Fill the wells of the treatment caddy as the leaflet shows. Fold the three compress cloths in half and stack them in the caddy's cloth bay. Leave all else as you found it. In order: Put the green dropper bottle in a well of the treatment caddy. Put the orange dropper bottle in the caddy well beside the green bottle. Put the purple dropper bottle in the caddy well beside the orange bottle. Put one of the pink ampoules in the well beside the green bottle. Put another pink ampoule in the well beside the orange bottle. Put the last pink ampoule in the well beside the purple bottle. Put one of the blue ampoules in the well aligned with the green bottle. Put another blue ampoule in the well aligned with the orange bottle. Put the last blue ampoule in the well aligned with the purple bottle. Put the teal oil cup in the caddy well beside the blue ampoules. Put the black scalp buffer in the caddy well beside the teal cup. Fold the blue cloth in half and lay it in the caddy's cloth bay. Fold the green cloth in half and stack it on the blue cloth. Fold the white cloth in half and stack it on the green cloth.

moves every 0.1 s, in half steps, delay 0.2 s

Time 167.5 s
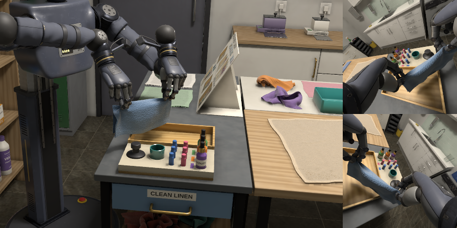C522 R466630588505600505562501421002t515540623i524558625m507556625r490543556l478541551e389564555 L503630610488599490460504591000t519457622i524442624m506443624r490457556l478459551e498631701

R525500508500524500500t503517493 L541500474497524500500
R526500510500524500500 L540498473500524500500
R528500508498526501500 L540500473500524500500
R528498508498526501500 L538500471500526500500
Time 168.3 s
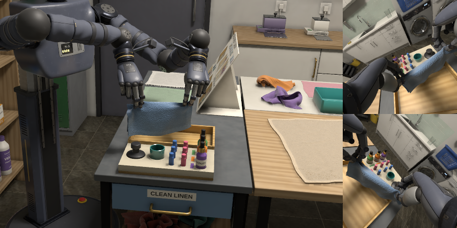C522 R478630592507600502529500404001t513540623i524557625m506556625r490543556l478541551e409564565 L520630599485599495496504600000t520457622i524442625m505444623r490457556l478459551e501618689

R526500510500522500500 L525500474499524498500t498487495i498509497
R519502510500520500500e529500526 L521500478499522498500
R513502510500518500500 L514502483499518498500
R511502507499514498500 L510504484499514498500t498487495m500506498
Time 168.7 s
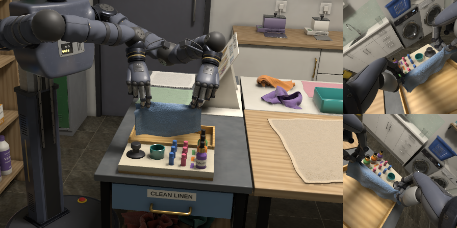C522 R484631594506600501511500401001t513540623i524557625m506557625r490543556l478541551e417565571 L526630593484599498514504599000t520456622i524442625m505444623r490457556l478459551e500608679

R513512500499508498500 L511512488
R515522493500504500500 L514520489502502499500t498487494m500506497
R509526492 L511526491t498486494i498511497m500507497
R502526493 L505526493
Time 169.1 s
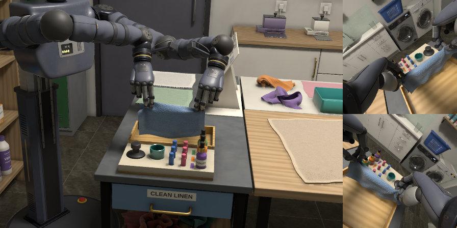C522 R487632594507600500502500400001t513540623i524557625m506557625r490543556l478541551e420567573 L529632590484599499523505597000t520456622i524441625m505445624r490457556l478459551e498602673

R499520496 L500520497i498511496
R500512497 L499512498t498485494i498511496
R500506500 L500506500
hold
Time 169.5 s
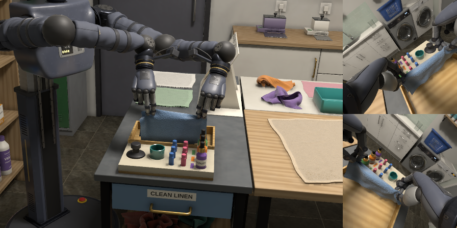C522 R488637593507600500502500400001t513540623i524557625m506557625r490543556l478541551e421569573 L530637589484599500523504597000t520456622i524442625m505445624r490457556l478459551e497602672

Lm500507496
Lt497484493
hold
hold
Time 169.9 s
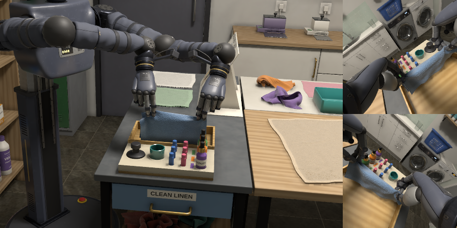C522 R488638593507600500502500400001t513540623i524557625m506557625r490543556l478541551e421570573 L530638589484599500523504597000t520456623i524442626m506445624r490457556l478459551e497602672

L500500500
hold
hold
hold
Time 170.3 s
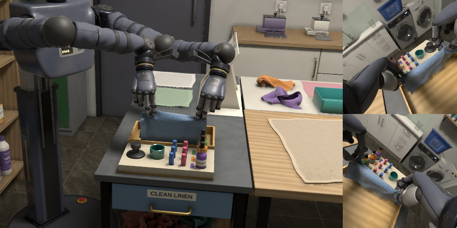C522 R488638593507600500502500400001t513540623i524557625m506557625r490543556l478541551e421570573 L530638588484599500523504597000t520456623i524442626m506445624r490457556l478459551e497602672

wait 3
R500502500 L500502500496500501500
R499502498497500500500 L499502498490500500500
R500504500496500501500 L500506497486500501500
R498506501496500501500 L500506497481500502500
R498508501493500501500 L499508498478500502500
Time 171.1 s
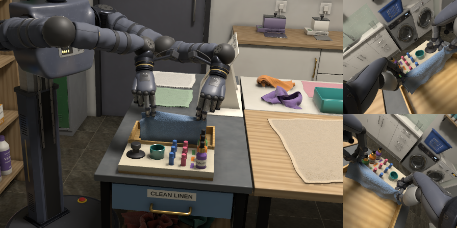C522 R488638593507600499502499400001t513540623i524557625m506557626r490543556l478541551e421570573 L530638588484599495523508597000t520456623i524442626m506445624r490457556l478459551e498605674

R500510500493500501500 L500510497478500502500
R501512502494500499500 L500512497481500502500
R498514501494500499500 L499514498483500501500m500508496
R498516504496500501500 L500518503487500500500
